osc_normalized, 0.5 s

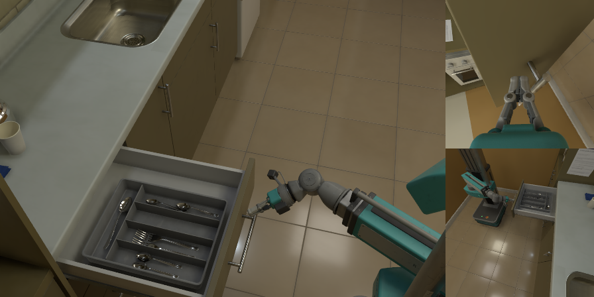R 182 595 71, -45 78 -42, 21 -37 -91, 0. Camera -565 440 1210, 63 20 -75, 27 -96 -3

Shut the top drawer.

[0.001, 0.149, 0.002, 0.000, 0.000, 0.000, 1.00]
